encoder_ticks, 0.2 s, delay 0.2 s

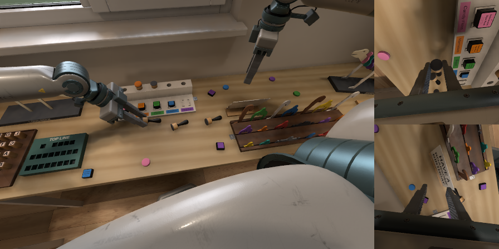R joints 124 72 -113 126 -77 92 3, 447 -399 190, 0 -1 -100, -74 67 0, 50. L joints 95 37 -106 122 -86 50 -16, 479 30 67, -6 -45 -89, 99 -15 1, 31. Torso joints 598. Base. Camera 119 -25 548, 49 -19 -85, -35 -94 0
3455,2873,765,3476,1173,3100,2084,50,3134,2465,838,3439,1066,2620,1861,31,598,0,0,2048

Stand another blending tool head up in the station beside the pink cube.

3456,2873,766,3476,1174,3100,2085,50,3283,2294,828,3316,1157,2904,1621,25,597,0,0,2048
